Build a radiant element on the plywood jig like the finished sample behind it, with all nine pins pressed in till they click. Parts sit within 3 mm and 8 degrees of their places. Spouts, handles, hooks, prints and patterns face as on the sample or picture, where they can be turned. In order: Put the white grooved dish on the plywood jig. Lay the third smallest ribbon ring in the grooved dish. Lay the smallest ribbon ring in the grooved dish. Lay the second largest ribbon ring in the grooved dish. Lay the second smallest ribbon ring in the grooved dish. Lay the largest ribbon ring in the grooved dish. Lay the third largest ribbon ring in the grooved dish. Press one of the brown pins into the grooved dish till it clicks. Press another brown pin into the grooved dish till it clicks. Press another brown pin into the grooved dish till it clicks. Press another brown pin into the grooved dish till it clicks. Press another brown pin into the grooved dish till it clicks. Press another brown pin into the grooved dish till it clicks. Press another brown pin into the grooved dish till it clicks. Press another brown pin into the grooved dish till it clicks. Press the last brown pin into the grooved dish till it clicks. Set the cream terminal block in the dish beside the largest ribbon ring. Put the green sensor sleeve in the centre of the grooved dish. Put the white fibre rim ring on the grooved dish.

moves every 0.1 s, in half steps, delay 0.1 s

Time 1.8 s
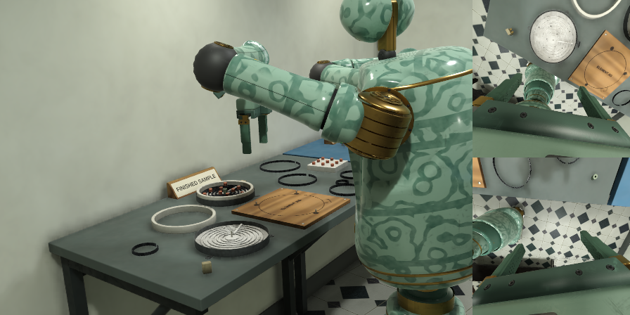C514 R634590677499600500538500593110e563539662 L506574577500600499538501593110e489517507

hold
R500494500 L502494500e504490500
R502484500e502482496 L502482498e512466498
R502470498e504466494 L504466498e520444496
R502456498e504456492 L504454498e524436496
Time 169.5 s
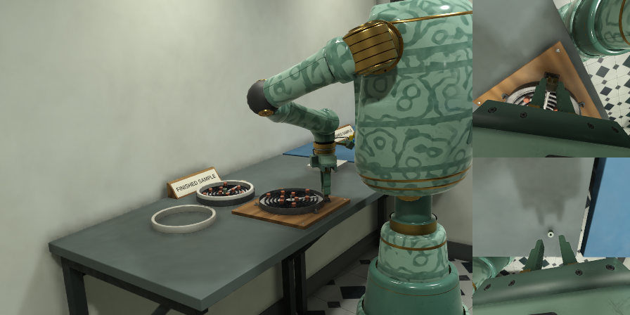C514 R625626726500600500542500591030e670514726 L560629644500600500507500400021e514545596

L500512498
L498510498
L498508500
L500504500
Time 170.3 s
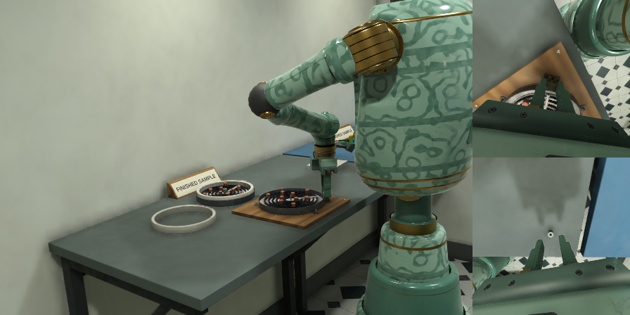C514 R625626726500600500542500591030e670514726 L560631644500600500507500400021e515546596

L500502500
hold
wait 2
R500514500
R500530498
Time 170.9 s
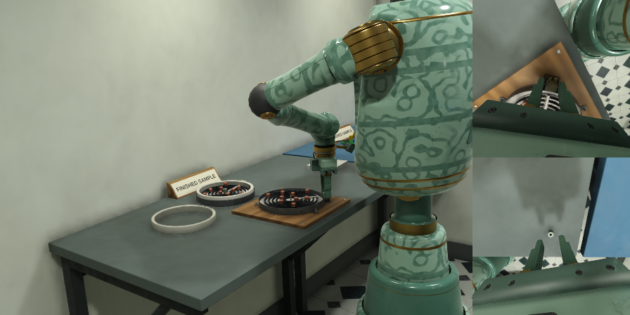C514 R625626726500600500542500591030e670514726 L560631644500600500507500400029e515547596

R500536498
R500532498
R500528498
R500522498
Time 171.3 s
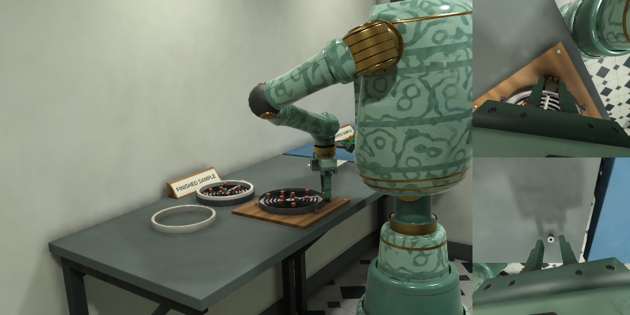C514 R624632725500600500542500591030e669520726 L560631644500600500507500400029e515547596

R500512500
hold
hold
R502498500500500500479
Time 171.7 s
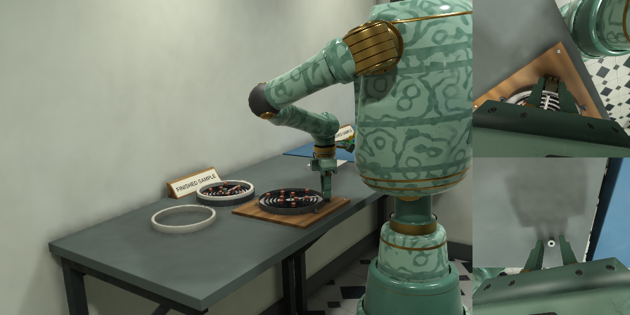C514 R624636725500600500542500591030e669523726 L560631644500600500507500400029e515546596

hold
hold
hold
hold
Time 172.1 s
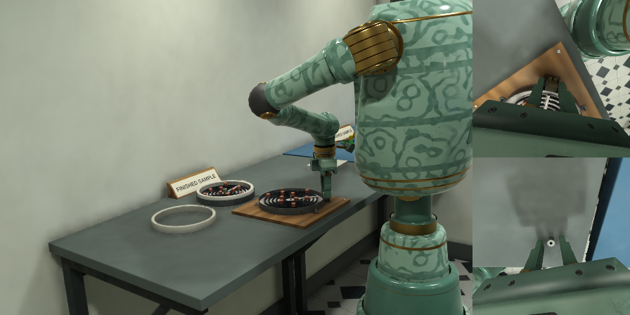C514 R625635725500600500542500591029e669523726 L560631644500600500507500400029e515546596

hold
hold
hold
R498474498500500500496 L500474498
R496448496 L494448496500498500500
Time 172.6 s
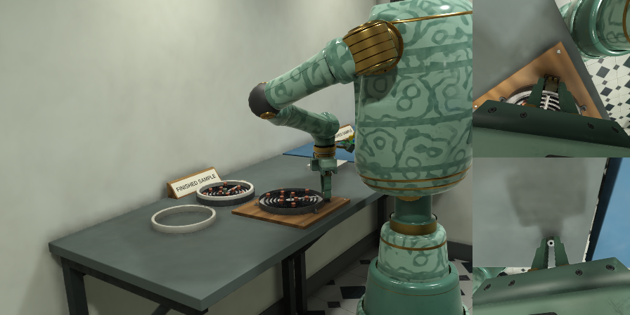C514 R625635725500600500542500591012e669523726 L560631644500600500507500400029e515546596

R480428484 L462438488500486500500
R462420466 L428444478500474500500
R444436448 L406464470500466500500
R428458434 L394484468500462500500
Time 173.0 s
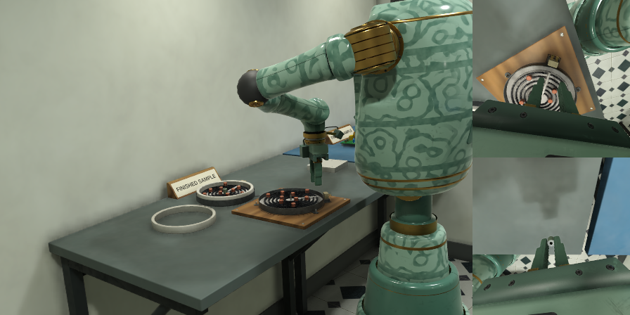C514 R619620721500600500542500591012e670513726 L550619641500600500520500402029e508537591

R420478426 L392496466500462500500
R416490424 L390498466500462500500
R418498424 L390498466500462500500
R418500424 L390500468498460500500
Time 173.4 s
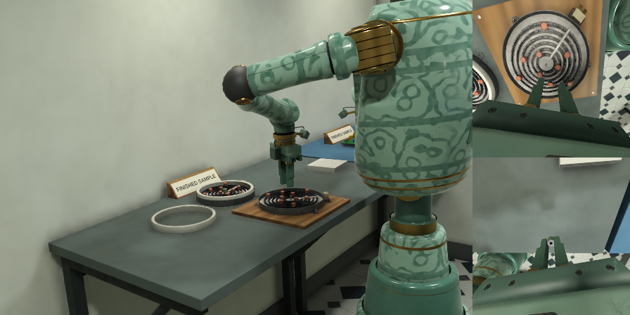C514 R602615705500600500542500591012e666528727 L526618634500600500547500412029e499533576

R418502424500500500500 L390500466498460500500
R418502426 L390500466500462500500
R418500426 L390500466500462500500
R418500424500500500500 L392500466500462500500
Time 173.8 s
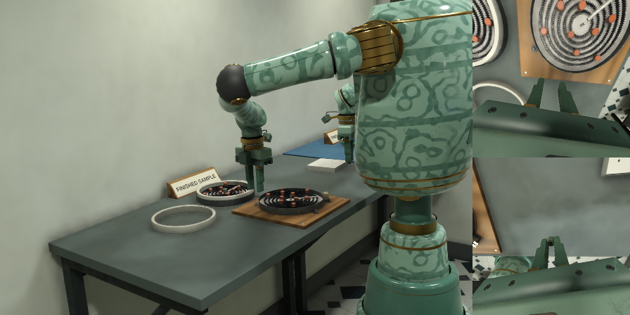C514 R584615690500600500542500591012e651552723 L502618627501600500571499429029e496531564

R418500424 L392502466500462502500
R418500426 L394506468500462502500
R420500426 L406518472500466502500
R420500424 L424532476500472500500
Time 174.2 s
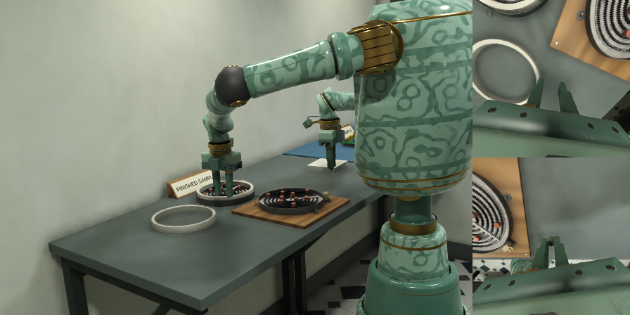C514 R567615674500600500542500591012e629566716 L479619621500600500588500452029e495532558

R420500426 L454542484500482502500
R420498426 L478544494500492502500
R420500426 L494528498
R420504426e418510430
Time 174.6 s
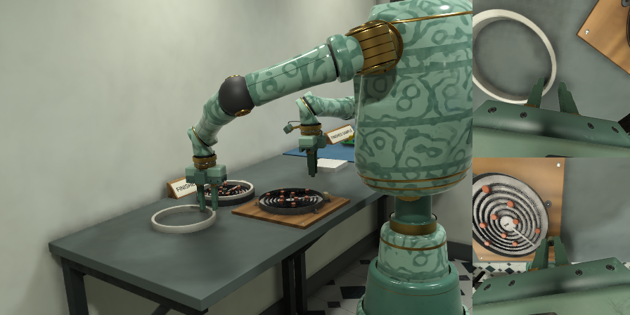C514 R549616658501600500542499591012e606570706 L470628618500600500593499463029e497538560

R426508432e434510428 L502500500
R438514440e448508434
R456522458e468508448
R472528476
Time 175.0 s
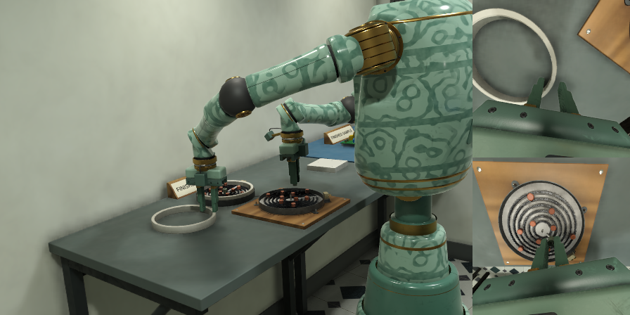C514 R534618644501600501542499591012e590572691 L470628618500600500593500462029e497538560

R488518488
hold
R502500500
hold
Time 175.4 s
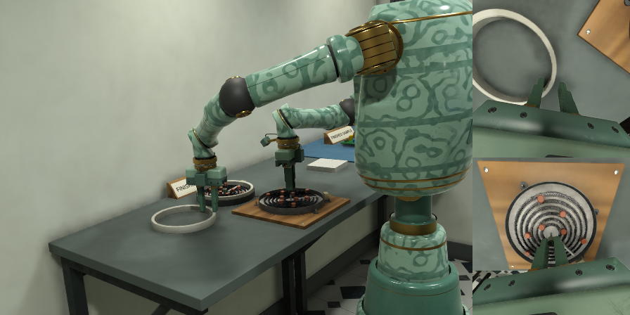C514 R531621642500600500542500591012e588573686 L470628618500600500593500462029e497538560

hold
hold
R502510500
R502518498
R500516498
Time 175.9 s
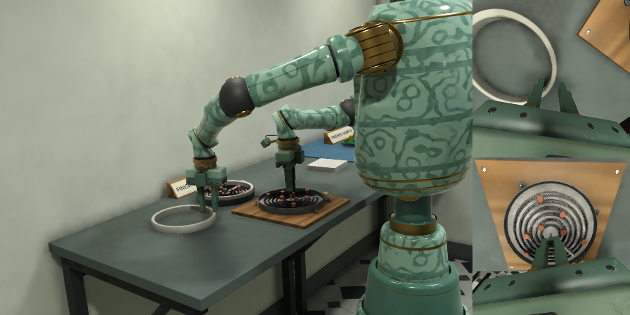C514 R531622642500600500542500591012e589573686 L470628618500600500593500462029e497538560

R498508502
R498504502
R498506502
R500508500
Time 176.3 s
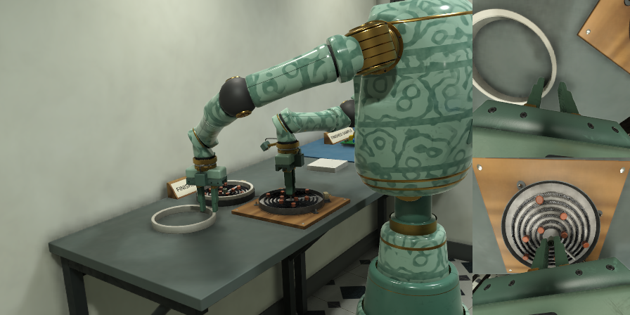C514 R531625642500600500542500591012e589574685 L470628618500600500593500462029e497538560

R502508500
R502510500
R502514500
R502512498
